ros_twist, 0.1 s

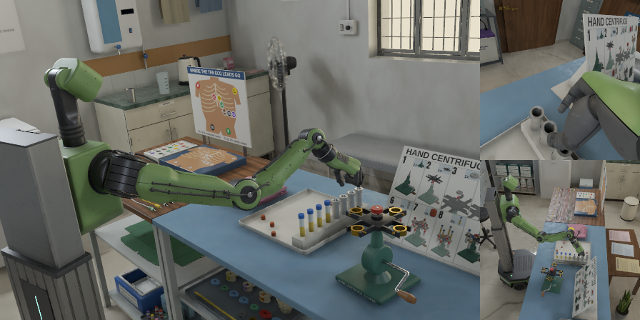R 677 -536 139, 33 10 -94, 28 -96 0, 23, tips 15 21 124, 15 73 125, 7 44 74, -10 41 66. Base. Camera -719 -1171 791, 74 58 -33, 58 -81 -10

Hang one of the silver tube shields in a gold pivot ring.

twist: {linear: {x: 0.012, y: -0.001, z: -0.090}, angular: {x: 0.00, y: 0.00, z: 0.00}}
gripper: {position: 0.020}
thumb: {thumb_x: -0.006, thumb_y: 0.028, thumb_z: 0.001}
index: {index_x: 0.001, index_y: -0.038, index_z: 0.000}
middle: {middle_x: 0.000, middle_y: 0.000, middle_z: 0.000}
ring: {ring_x: 0.000, ring_y: 0.000, ring_z: 0.000}
cmd_vel: {linear: {x: 0.000, y: 0.000}, angular: {z: 0.00}}
